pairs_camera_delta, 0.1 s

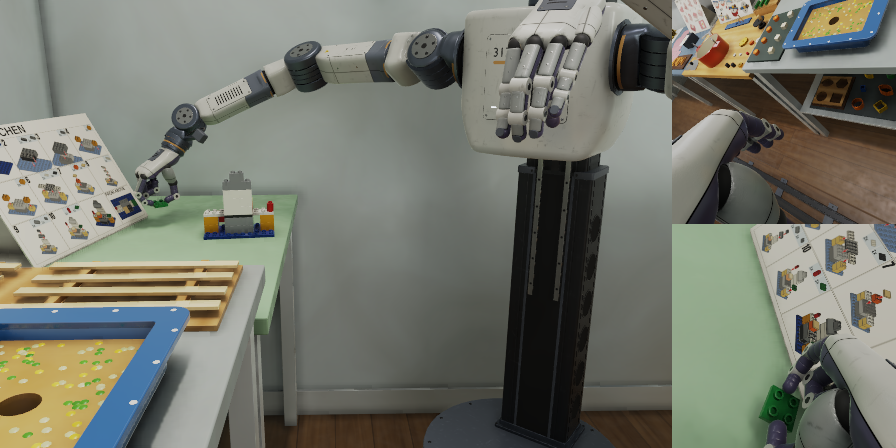R -432 -44 1455, 1 97 26, -80 16 -58, 17, tips 17 22 107, 18 63 109, 6 45 63, -10 42 56, -22 42 51. L 207 -108 632, 1 96 27, 63 -21 75, 96, tips 15 12 123, 21 -106 124, 4 -106 125, -13 -107 122, -28 -104 102. Base. Camera 1150, -1 -96 -26

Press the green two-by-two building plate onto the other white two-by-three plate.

R: position x=+22 y=-13 z=-15 rotation rx=-1.0 ry=-9.2 rz=-3.6 grip=-15 thumb thumb_x=-1 thumb_y=+3 thumb_z=-2 index index_x=+1 index_y=-8 index_z=-3 middle middle_x=+0 middle_y=+0 middle_z=+0 ring ring_x=+0 ring_y=+1 ring_z=+0 little little_x=+1 little_y=+0 little_z=+1 | L: position x=+0 y=+0 z=+0 | base forward=+0 left=+0 turn_left=+0.0
